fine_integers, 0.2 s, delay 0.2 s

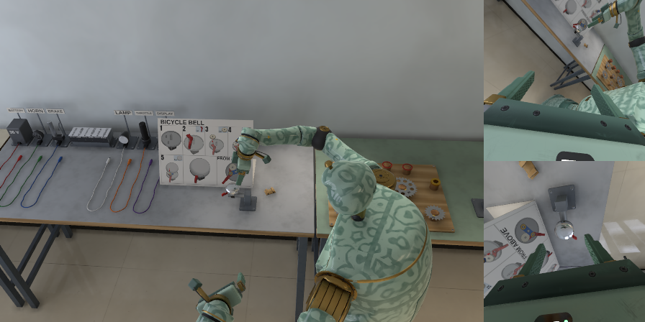R 609 -210 187, 27 1 -96, -44 89 -11, 75. L 361 323 311, 37 -72 -59, -64 -66 40, 110. Base. Camera -73 882 1433, 38 -63 -67, -88 -48 -5
60877,-21024,18725,-6736,27875,-746,7506,36091,32313,31078,22425,-6655,8131,11000,0,0,0

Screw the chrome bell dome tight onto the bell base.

done
